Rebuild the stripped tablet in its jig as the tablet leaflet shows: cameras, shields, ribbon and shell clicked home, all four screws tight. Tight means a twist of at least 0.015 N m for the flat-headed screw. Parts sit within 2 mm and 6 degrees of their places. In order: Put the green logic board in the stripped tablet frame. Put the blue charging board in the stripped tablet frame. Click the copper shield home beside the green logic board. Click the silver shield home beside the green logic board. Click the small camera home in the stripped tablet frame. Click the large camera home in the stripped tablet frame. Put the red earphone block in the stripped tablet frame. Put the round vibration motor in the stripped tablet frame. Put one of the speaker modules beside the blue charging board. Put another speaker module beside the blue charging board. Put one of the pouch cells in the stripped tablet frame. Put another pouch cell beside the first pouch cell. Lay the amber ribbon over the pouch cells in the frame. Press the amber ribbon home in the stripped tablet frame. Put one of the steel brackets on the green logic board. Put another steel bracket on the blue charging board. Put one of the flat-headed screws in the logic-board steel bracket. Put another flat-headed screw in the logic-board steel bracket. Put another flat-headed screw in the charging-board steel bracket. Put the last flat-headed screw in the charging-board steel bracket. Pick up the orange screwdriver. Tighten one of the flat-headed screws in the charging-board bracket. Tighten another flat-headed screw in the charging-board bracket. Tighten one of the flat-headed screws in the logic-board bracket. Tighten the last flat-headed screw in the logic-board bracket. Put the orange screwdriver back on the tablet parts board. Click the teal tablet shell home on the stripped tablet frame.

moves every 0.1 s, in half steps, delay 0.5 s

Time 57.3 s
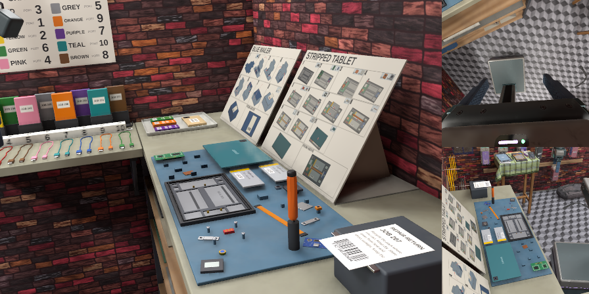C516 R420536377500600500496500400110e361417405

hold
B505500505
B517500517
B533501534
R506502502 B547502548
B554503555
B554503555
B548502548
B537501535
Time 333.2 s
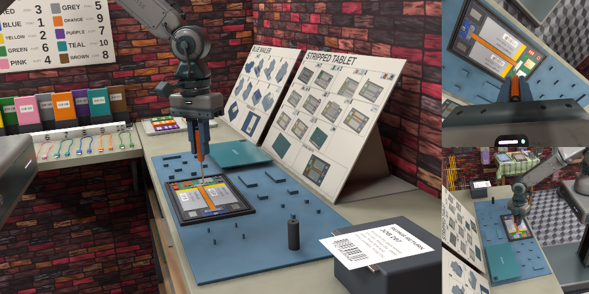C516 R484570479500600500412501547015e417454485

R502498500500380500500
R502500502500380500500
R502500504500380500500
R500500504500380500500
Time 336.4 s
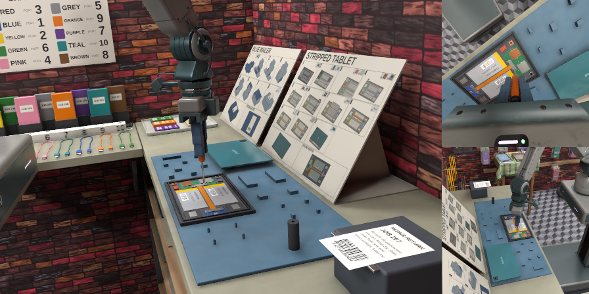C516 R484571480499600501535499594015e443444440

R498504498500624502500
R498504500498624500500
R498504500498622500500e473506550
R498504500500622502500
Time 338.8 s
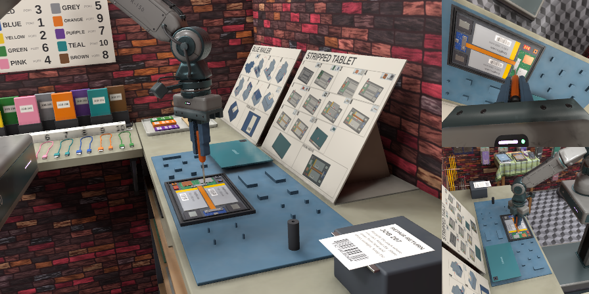C516 R485571480501600500450500587015e413460491

R502498498502384500500
R500498498502380500500e519470468
R500500498500380500500
R500500500500380500500
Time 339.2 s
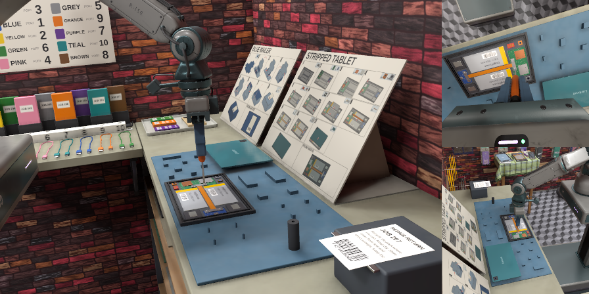C516 R485570480501600499486501599015e412461493

R502498500500380500500
R500498500500378500500
R500500500500378500500
R500500500500380500500
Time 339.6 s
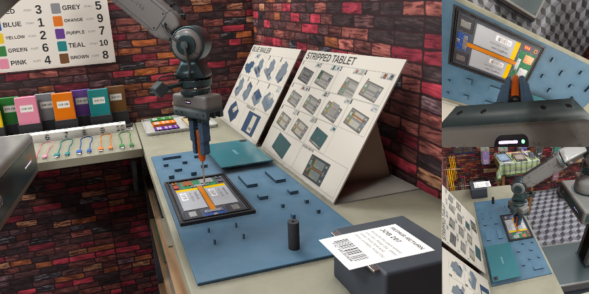C516 R485570480501600500424500565015e415456487

R502500500500380500500
R500498500500380500500
R500498500500380500500e521486464
R500500500500380500500
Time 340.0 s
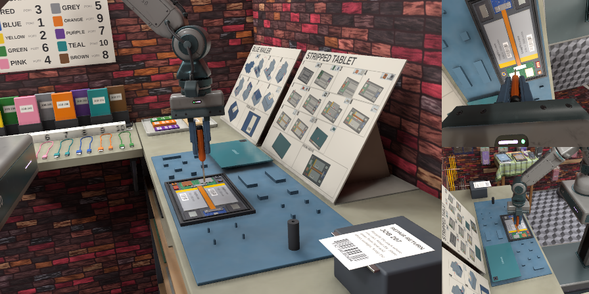C516 R485570480500600500402500482015e420450480

R500500500500380500500
R500500500500380500500
R500500500500380500500
R500500502500380500500
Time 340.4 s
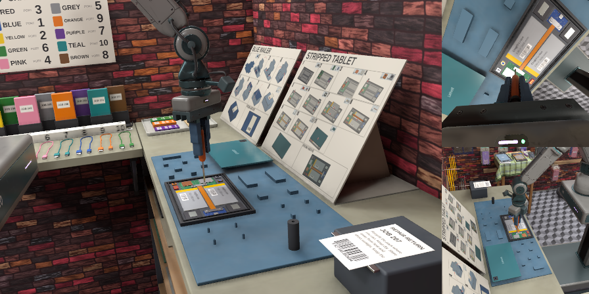C516 R485570480501600500461500408015e426445469

R500498502500380500500e521496466
R500498500500380500500
R498500500500380500500
R498500498500380500500
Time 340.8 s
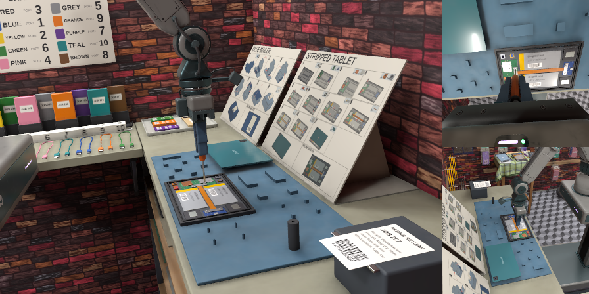C516 R485570480500600500547500412015e431443461

R498500498500378500500
R500500500500378500500
R500500500500380500500e521504466
R500500500500380500500
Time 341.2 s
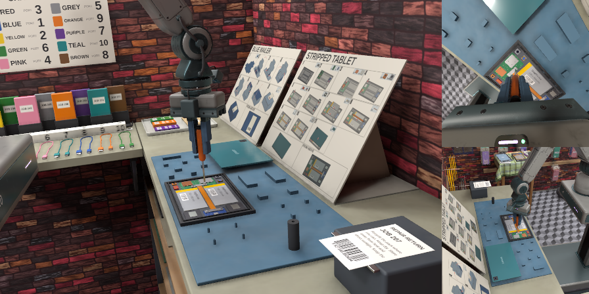C516 R485570480500600500598500480015e436442453

R498500500500380500500
R498500498500388500500
R498498498500430500500
R500498500500474500500
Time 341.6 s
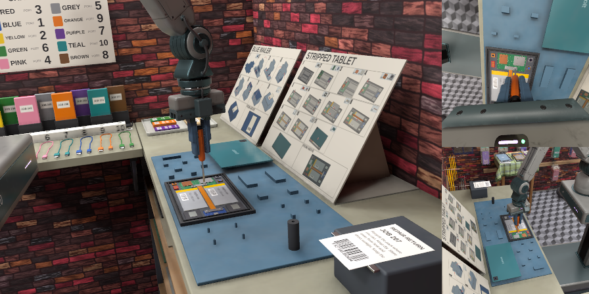C516 R484570480500600500584500555015e439443446

hold
hold
R500506498500500500500
R500510500500508500500
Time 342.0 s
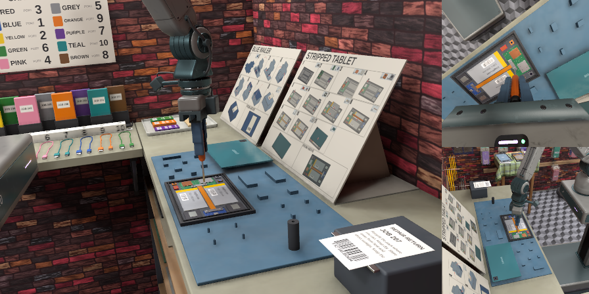C516 R484570480500600500506500600015e444444437

R500508500500548500500
R500506502500594500500
R500506502500618500500e476494544
R500506500500622500500
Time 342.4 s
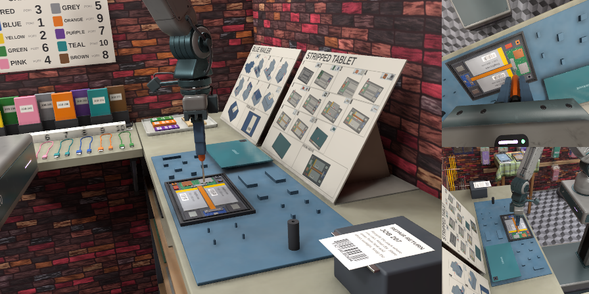C516 R484570480500600500502500600015e445445437

R500506500500622500500
R500506500500622500500
R500506500500622500500
R500506500500622500500
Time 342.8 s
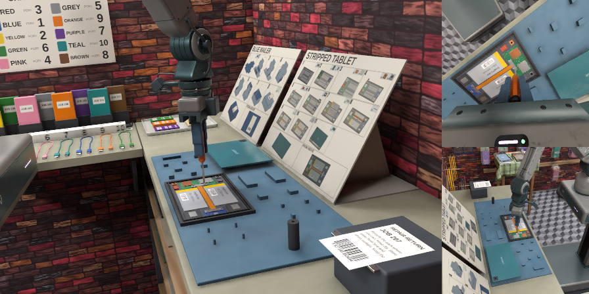C516 R484571480500600500545500589015e442444443

R500506500500624500500
R500506500500624502500e475506550
R500506500500622502500
R500506500498622500500
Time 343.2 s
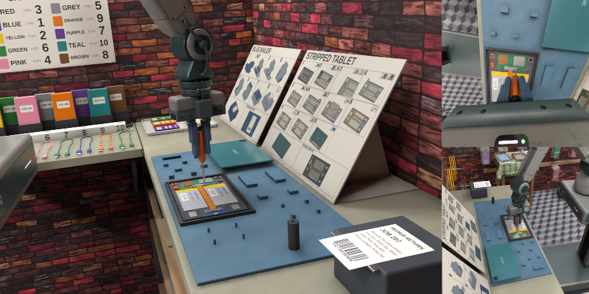C516 R485571480500600500597500523015e437443450

R500506500498622500500
R500506498500622500500
R498506498500624500500
R498506500500624500500
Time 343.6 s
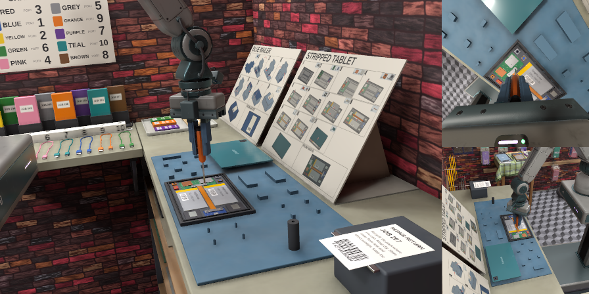C516 R485571480500600501579501439015e432443459

R498506500500622502500
R498506500500622502500
R498506500500622500500
R498506500500622500500e474526546
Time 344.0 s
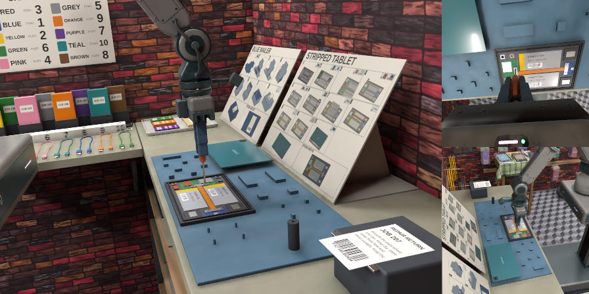C516 R485571480500600500514500401015e429445466

R498506500500624500500
R498506500500624502500
R498506500500622502500
R498506502500622500500
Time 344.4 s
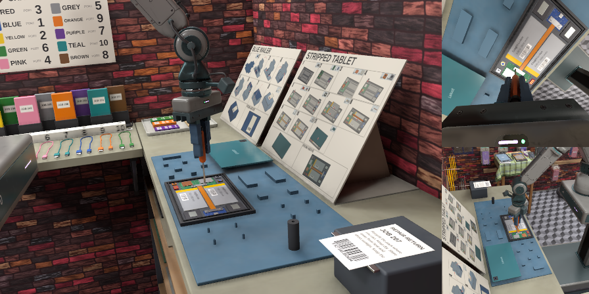C516 R485571480500600500425500434015e423448476

R498506502498622500500
R498506502498622500500e478538542
R498506500500622502500
R500504500500616500500
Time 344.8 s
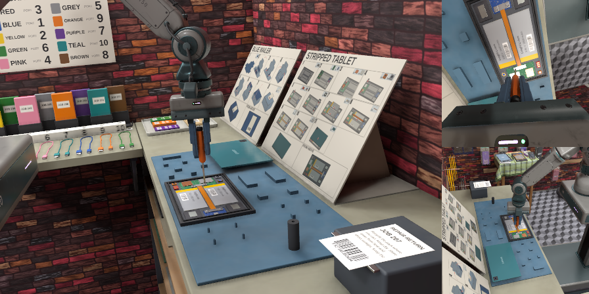C516 R485571480501600500401500517015e418454484

R500500500500574500500
R500496500498520500500
R500496500500456500500e503492494
R500498500500408500500
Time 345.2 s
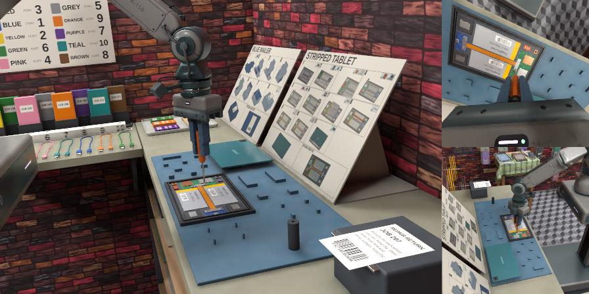C516 R485571480501600500450501587015e413460491

R500500498500386500500
R500498498500380500500
R500498500500380500500
R500498500500380500500e519474466
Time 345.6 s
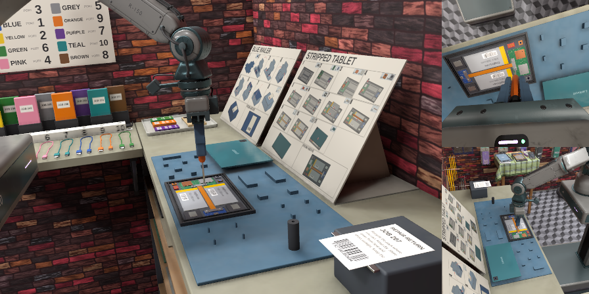C516 R485570480501600499485501599015e412461493

R502500500500380500500
R500500500500378500500
R502498500500378500500
R500498498500380502500
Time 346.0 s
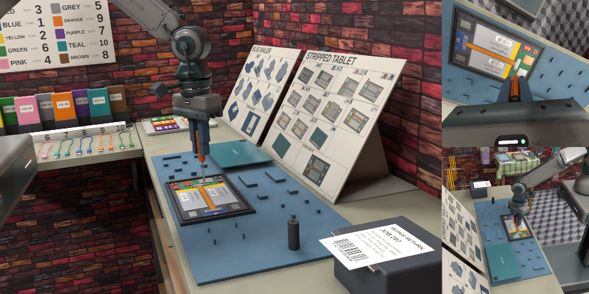C516 R485570480501600500417501556015e416455486

R500500500500380502500
R500500500502380500500e521484464
R500500500502380500500
R500500500500380500500
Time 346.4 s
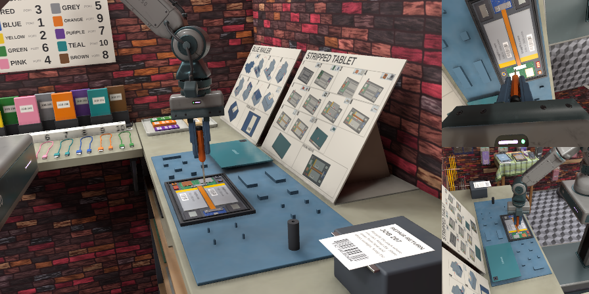C516 R485570480501600500402501482015e419451480

R502500500500380500500
R500498500500380500500
R500498500500380500500
R498500500500380500500
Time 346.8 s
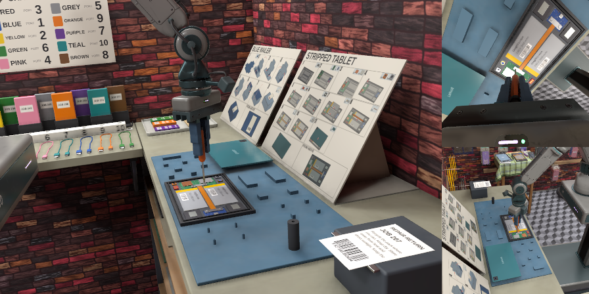C516 R485570480500600500461501408015e426446470

R500500502500380500500
R500500500500378500500
R500500500500378500500
R498500500502380500500e519498466
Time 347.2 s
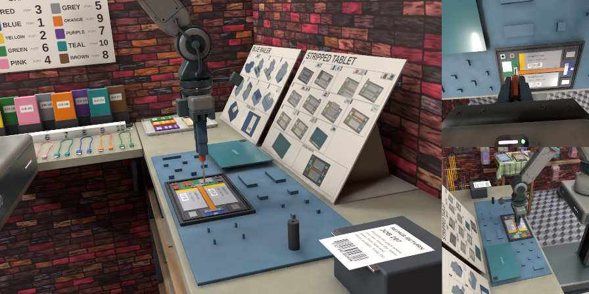C516 R485570480500600500537500407015e430444463

R498498500502380500500
R498500500500380498500
R500500498500380498500
R500500500500380500500
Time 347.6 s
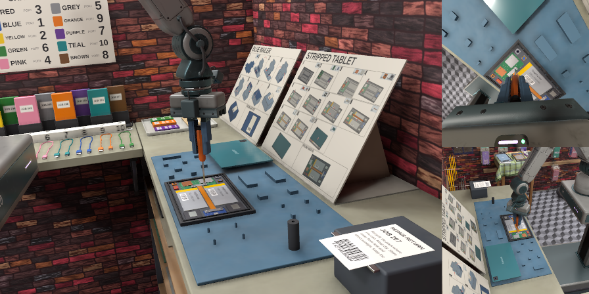C516 R485571480500600500598500481015e436443453

R500498500500380500500
R500498500502388500500
R500500500502430500500
R500500498500474500500
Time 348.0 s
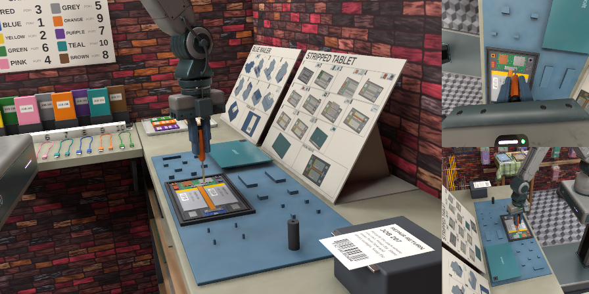C516 R484571480500600500577500563015e440443445

hold
hold
R500506500
R500510500500508500500
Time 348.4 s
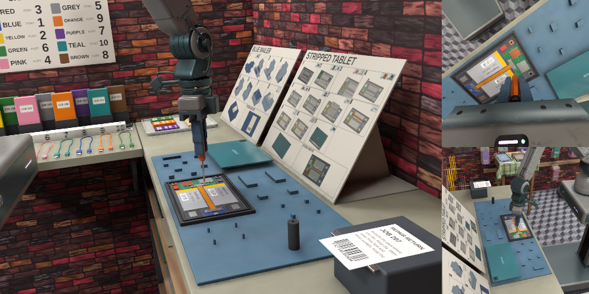C516 R484570480500600500513500599015e444444439

R500508500500548500500
R500506500500594500500
R500506500500618500500e476494548
R500506500498622500500
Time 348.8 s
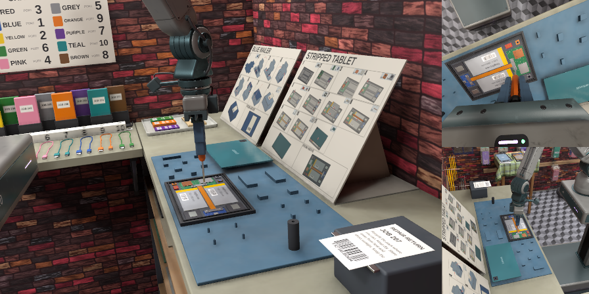C516 R484570480500600500502500600015e444445437

R500506500498622500500
R500506500500622502500
R500506500500622502500
R498506500500622500500
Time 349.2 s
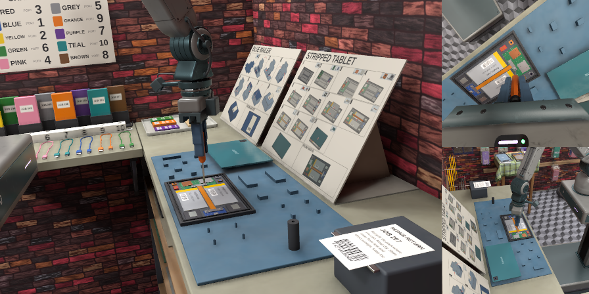C516 R485571480500600501545499589015e442443443

R498506500500624500500
R498506500500624502500
R500506500500622502500
R498506500500622502500e476510548
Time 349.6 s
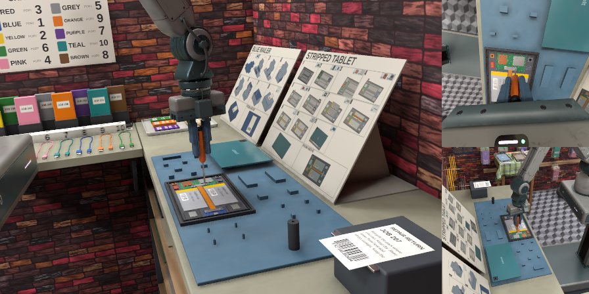C516 R485571480500600500597500523015e437443451

R498506500500622500500
R498506500500622500500
R498506500500624500500
R498506500500624502500
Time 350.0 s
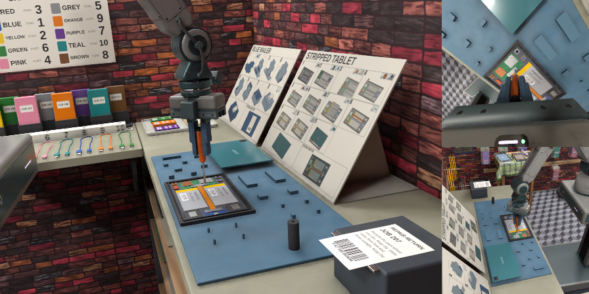C516 R485571480500600500585500448015e433443457

R498506500500622502500
R498506500500622500500
R498506500500622500500
R498506500500624500500
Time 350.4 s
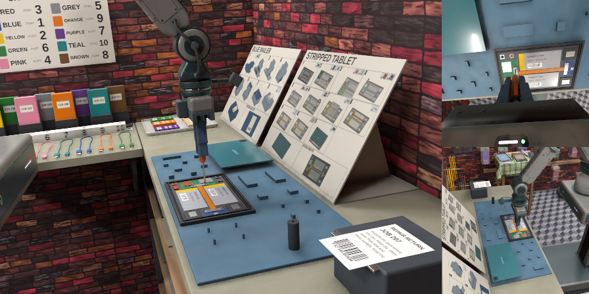C516 R485571480501600500514500401015e428445466

R498506500500624500500e474528546
R498506502500622500500
R498506502500622500500
R498506502500622500500
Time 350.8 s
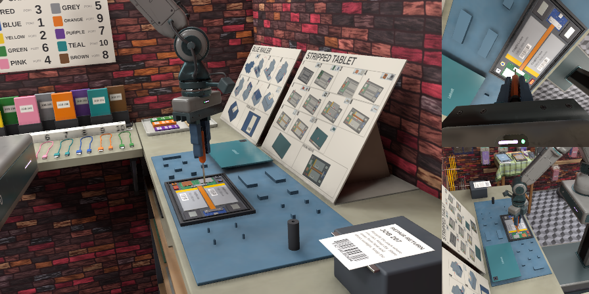C516 R485571480501600500425500434015e422449476

R498506500500622500500
R498506500500622500500e478538540
R498506500500624500500
R500504500498616502500
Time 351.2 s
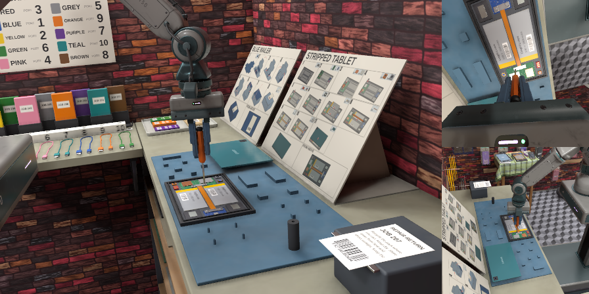C516 R485571480501600500401501516015e417454485

R500500500498574502500
R500496500500520500500
R498496500500456500500
R500496498500408500500e512478479
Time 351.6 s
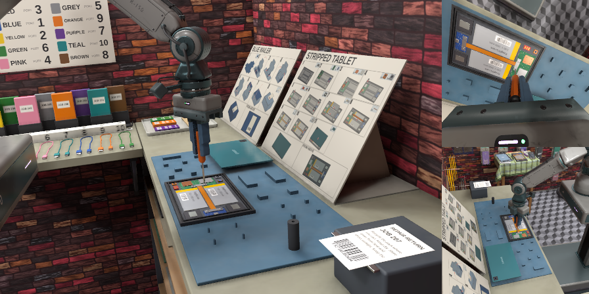C516 R485571480501600501450500586015e413460492

R502498498500384500500
R500500500500380500500
R500500500500380500500
R500500500500380500500
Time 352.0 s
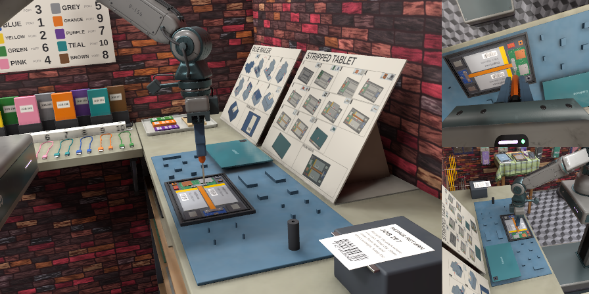C516 R485570480501600500489500599015e411463494

R502498500500380500500e521474466
R500498498500380500500
R500498500500380500500
R500500500500380500500
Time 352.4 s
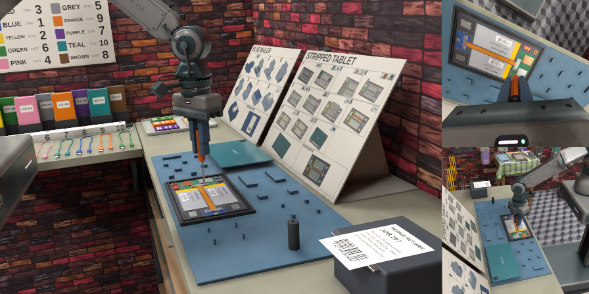C516 R485570480501600500424501564015e415457489

R502500500500378500500
R500500500500378502500e524484462
R500498500500380502500
R500498500500380500500
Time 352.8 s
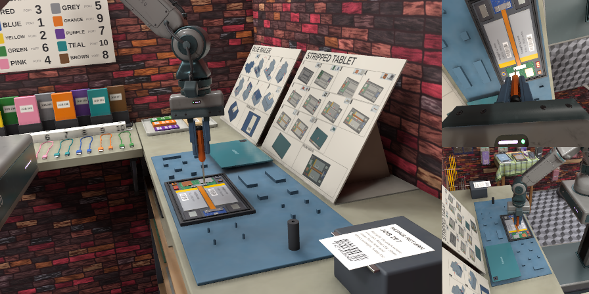C516 R485570480501600500402501482015e419451481

R500500500502380500500
R500500500500380500500
R500500500500380500500e519492466
R500500500500380500500
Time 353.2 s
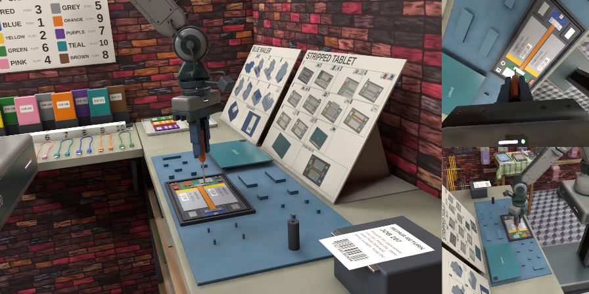C516 R485570480500600500462500408015e425446470

R500500500500380500500
R500498500500380500500
R498500500500380500500
R498500500500380500500
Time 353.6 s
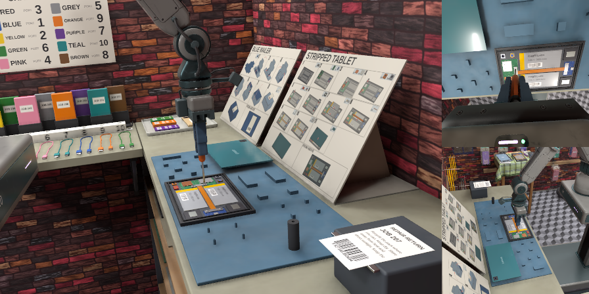C516 R485570480500600500547500412015e430443462

R500500500500380500500
R500500500500380500500e521500466
R498500500500380500500
R498500500500378500500
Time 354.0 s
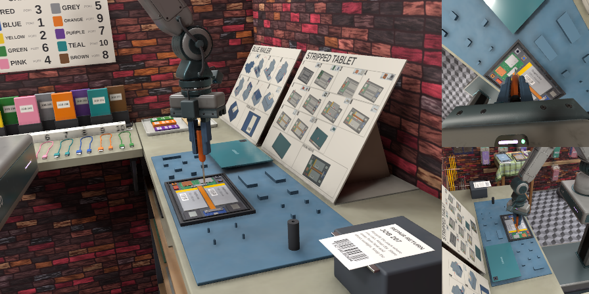C516 R485570480500600500598500480015e435443454

R500500498500380500500
R500500498500388500500
R500500500500428500500
hold
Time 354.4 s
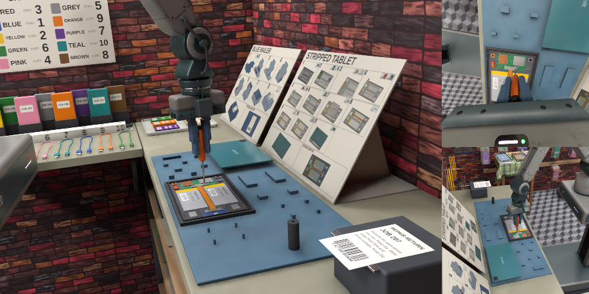C516 R485571480500600500578500563015e440443446

hold
hold
R500504498
R498508498
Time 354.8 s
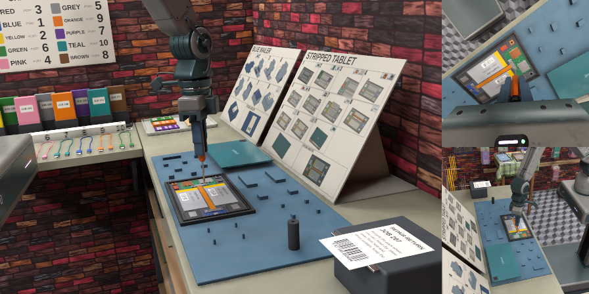C516 R484571480500600500506500600015e444444438

R498512498500510500500
R498512500500520500500
R498514500500516502500
hold
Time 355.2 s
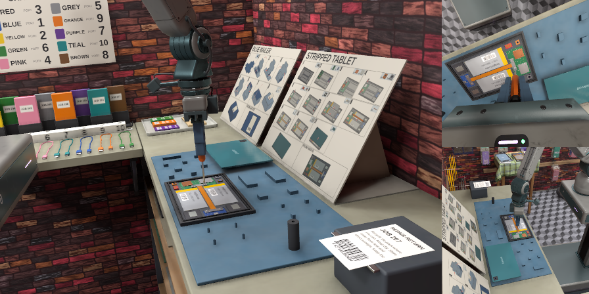C516 R484571480500600500502500600015e444444438

hold
R498514500502528502500e497504516
R498514500500558502500e490502525
R498514500500582502500e487500533
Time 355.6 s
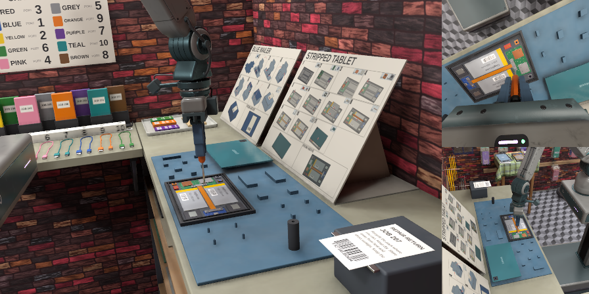C516 R484571480501600500510500599015e444444439

R498514500500594500500e487500535
R498514500500600500500e487502535
R498514500500602502500e487504537
R498514500500602502500
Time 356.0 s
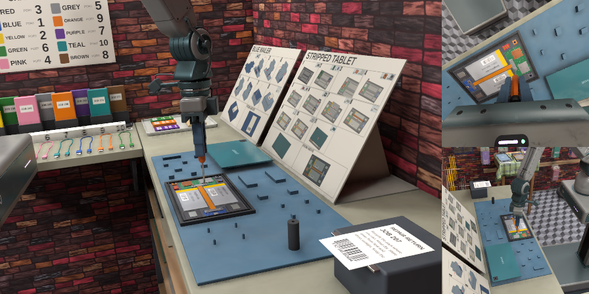C516 R484571479500600501524499597015e442444442

R498514500500598502500
R502500500500488500500
hold
hold
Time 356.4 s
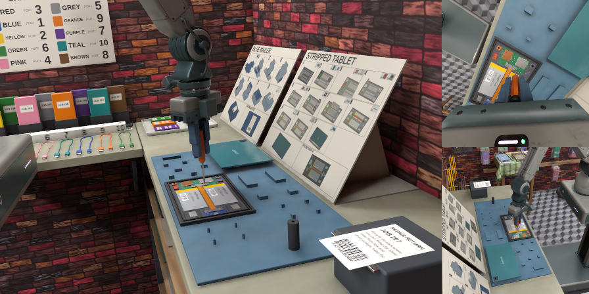C516 R484571480501600500573499568015e439443446

hold
hold
R498508500500514502500
R496512502498530502500
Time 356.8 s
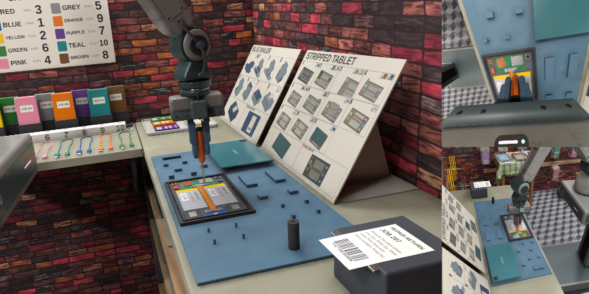C516 R484571480501600500595499531015e437443450

R496514502498552502500
R496514502500566502500
R496514500502548502500
R496514500500520502500
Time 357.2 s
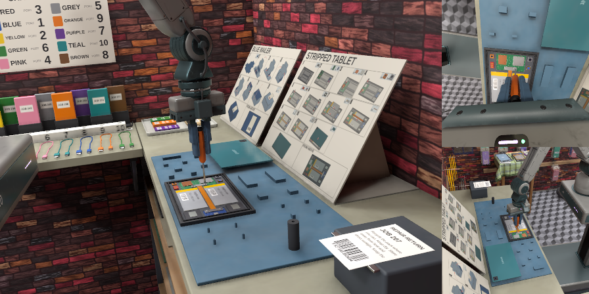C516 R485571480501600501591499541015e438443449

hold
hold
R498510500500490502500
R498504500500480502500
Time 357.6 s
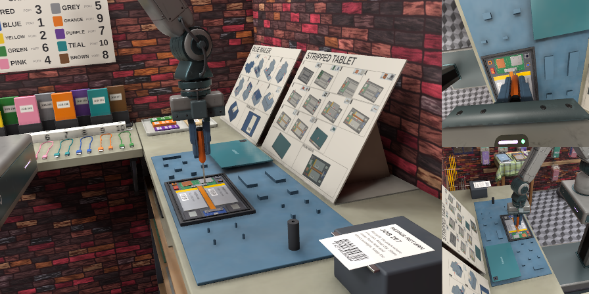C516 R485571480501600500600499505015e436443453

R498500500500482502500
R498492500502490502500
R498480498502500502500
R505472490500512500500
